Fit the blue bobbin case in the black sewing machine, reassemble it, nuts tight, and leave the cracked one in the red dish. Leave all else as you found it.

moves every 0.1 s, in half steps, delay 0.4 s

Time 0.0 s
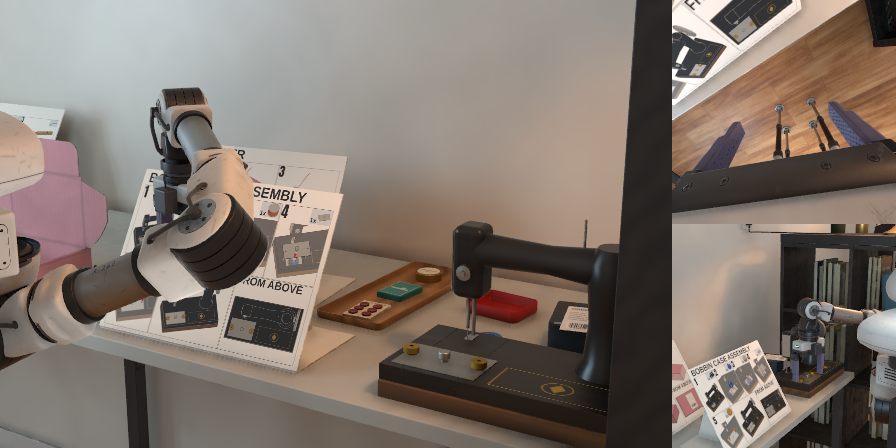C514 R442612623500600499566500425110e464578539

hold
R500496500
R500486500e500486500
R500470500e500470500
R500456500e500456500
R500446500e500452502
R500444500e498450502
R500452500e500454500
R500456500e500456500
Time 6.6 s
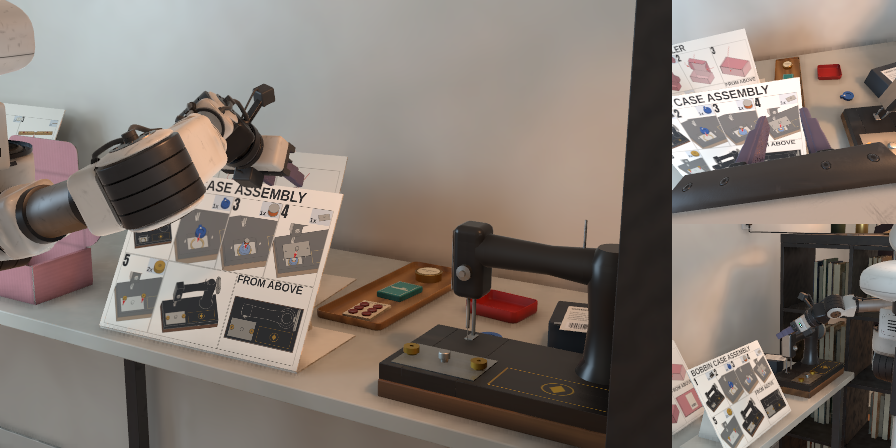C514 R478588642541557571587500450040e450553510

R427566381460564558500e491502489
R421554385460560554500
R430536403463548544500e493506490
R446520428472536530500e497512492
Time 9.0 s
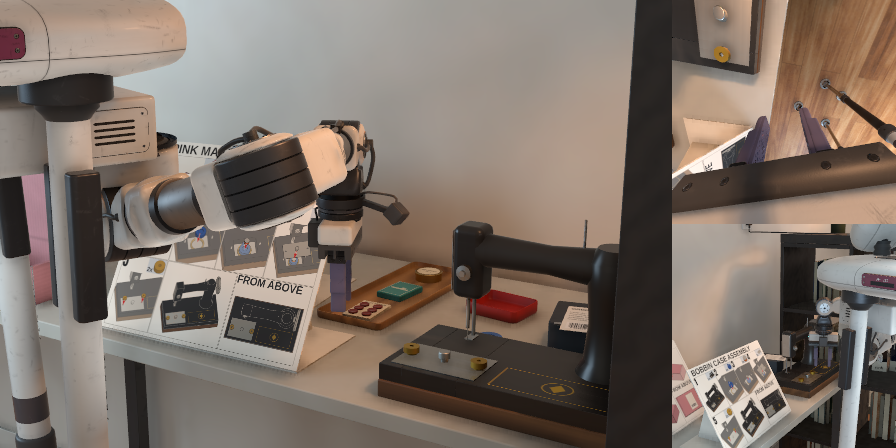C514 R503621603500600500484500401040e483555515

hold
hold
hold
hold
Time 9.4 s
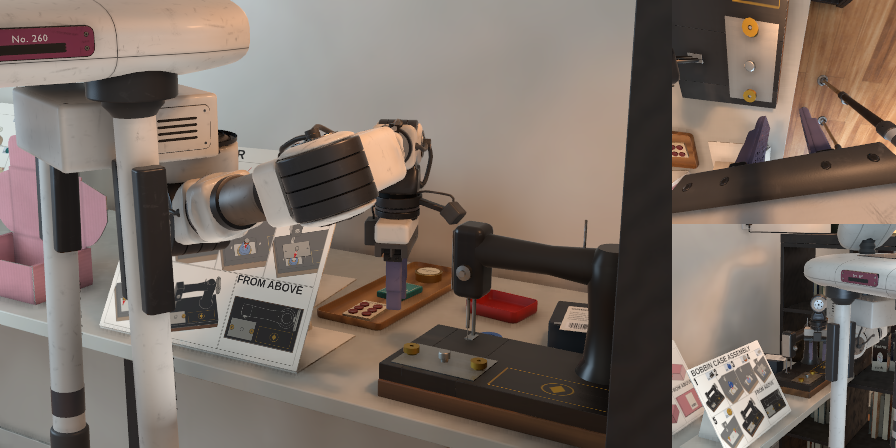C514 R521621605500600500480500402040e497555518

hold
hold
hold
R505520516500508500500
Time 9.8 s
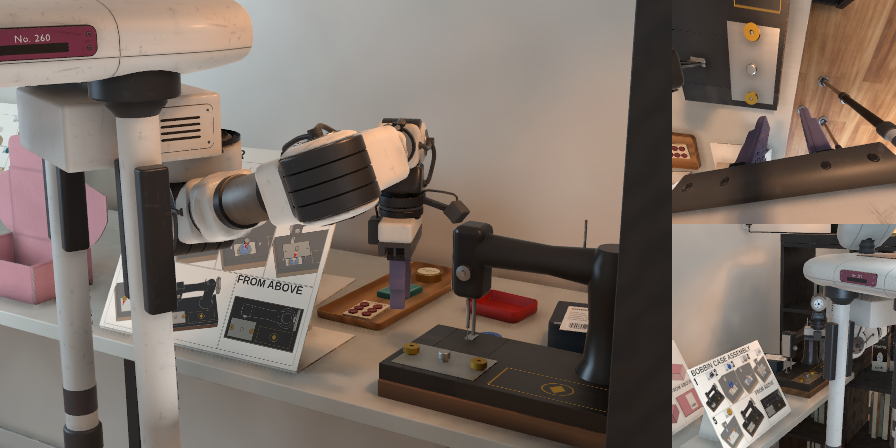C514 R521621604500600500480500402040e497555518

R512540533500514500500
R517560551500522500500
R520568557500526500500
R519572555500524500500
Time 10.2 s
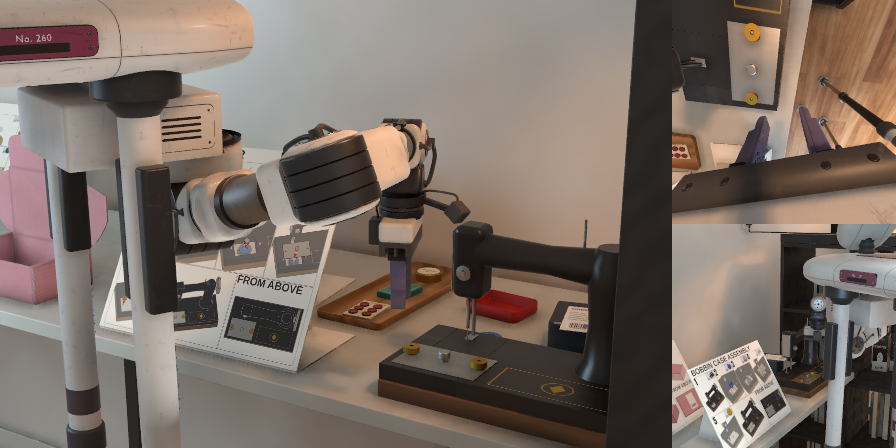C514 R521621605500600500479500402040e497555518

R515570545500520498500
R508560529502512498500e536522532
R503548512
R502526502
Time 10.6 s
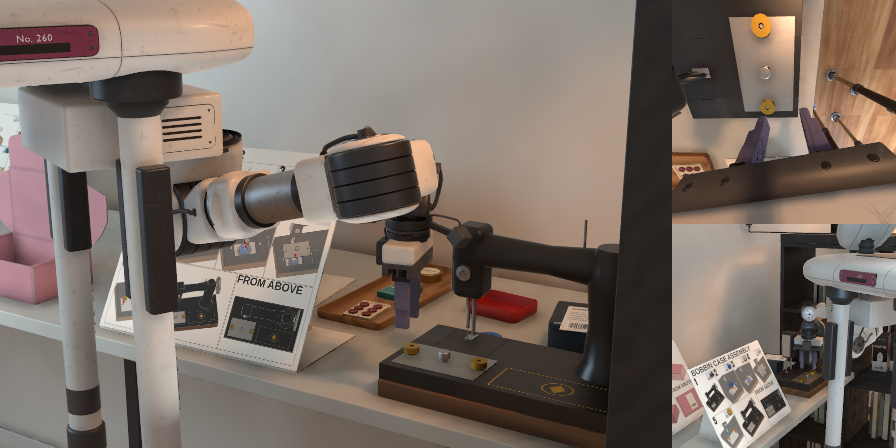C514 R525635616499600499463499407040e512558529

R500510500500500500500
hold
hold
hold
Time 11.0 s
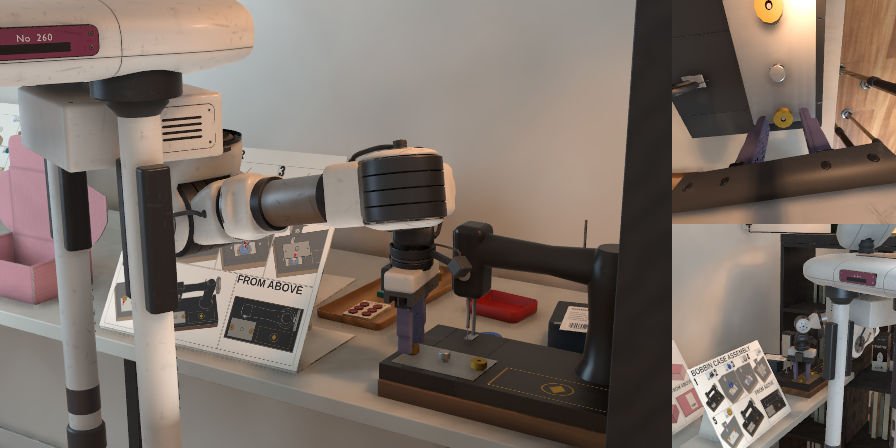C514 R526645620500600500458500409040e517562533

R500502500
R500506500500500500460
hold
hold
hold
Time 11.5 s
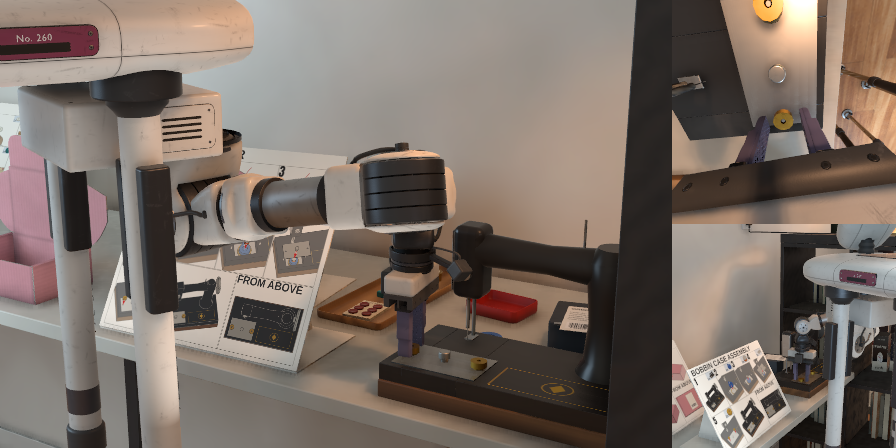C514 R526645620500600500458500409040e518563533

hold
hold
R500500500500492500500
R500498500500454500500
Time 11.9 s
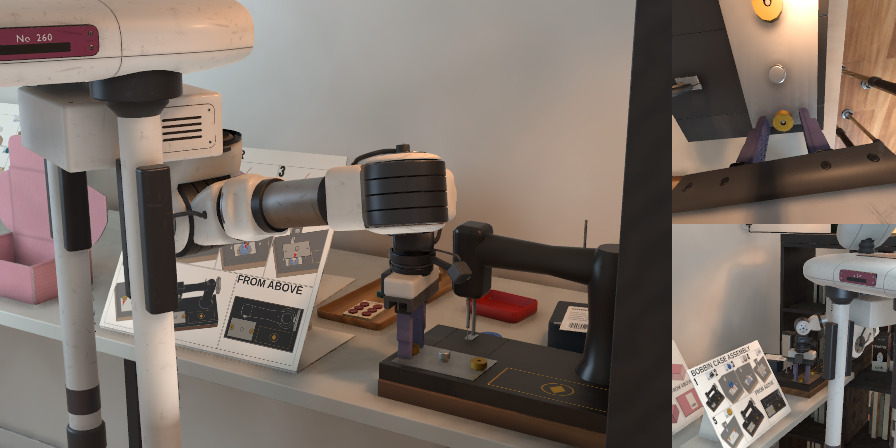C514 R526646620500600500458500409032e518563533

R500498500500412500500e498502496
R500496500500388500500
R500496500498382500500
R500494500498382500500e502504500
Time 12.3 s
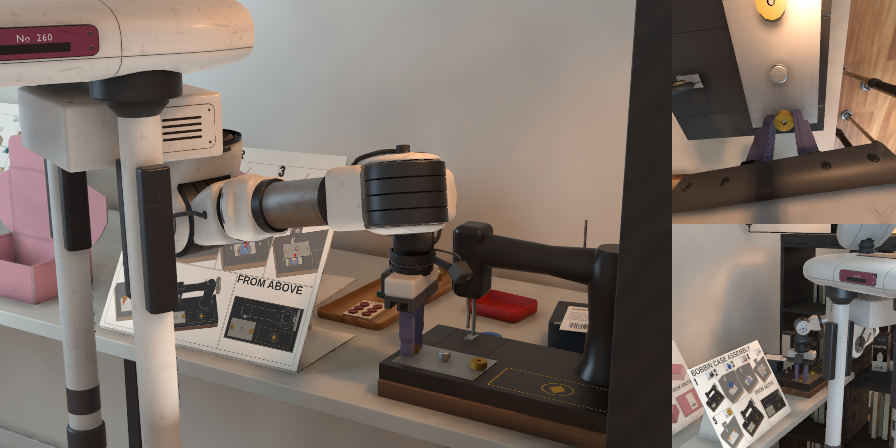C514 R526646620500600500468500405024e518564533

R500494500500382500500
R500494500500382500500e498498496
R500494500500380500500
R500494500500380500500e500500500
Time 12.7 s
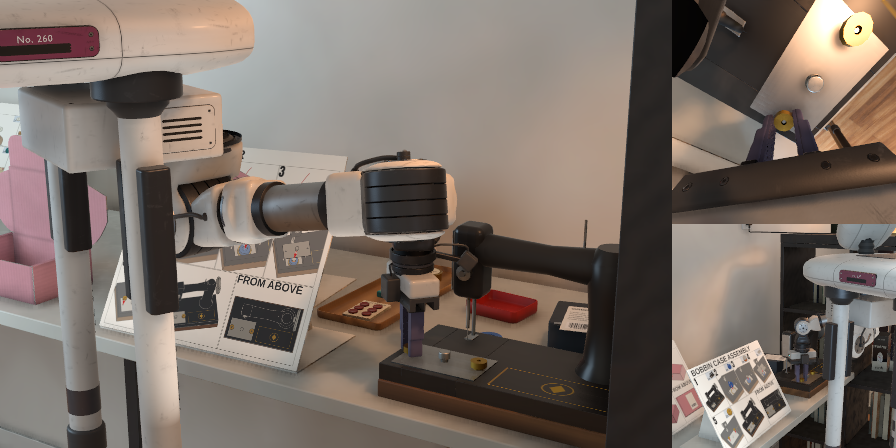C514 R526646620500600500537500407024e518565532

R500494500500382500500
R500494500500382500500e500504500
R500494500500382500500
R500494500500382500500e500500502
